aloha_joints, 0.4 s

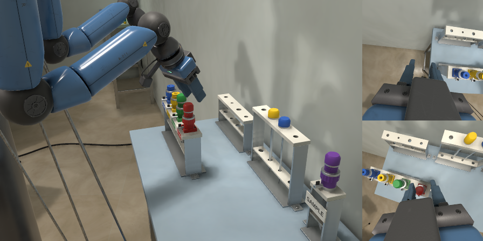R joints -28 -11 122 -1 -80 2, 426 -33 245, 46 23 -85, 45 -90 0, 41. L joints 35 -10 121 20 -87 -36, 429 369 245, 52 -5 -85, -8 -100 1, 41. Torso joints 834. Base. Camera 192 -887 584, 20 88 -43, 97 -24 -4
[0.610, -0.168, 2.112, 0.342, -1.510, -0.631, 0.43, -0.494, -0.196, 2.136, -0.015, -1.393, 0.031, 0.43, 0.834, 0.000, 0.000, 0.000]

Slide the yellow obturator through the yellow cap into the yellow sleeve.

[0.610, -0.168, 2.112, 0.341, -1.510, -0.631, 0.43, -0.337, -0.035, 1.979, -0.025, -1.397, 0.053, 0.43, 0.834, 0.000, 0.000, 0.000]
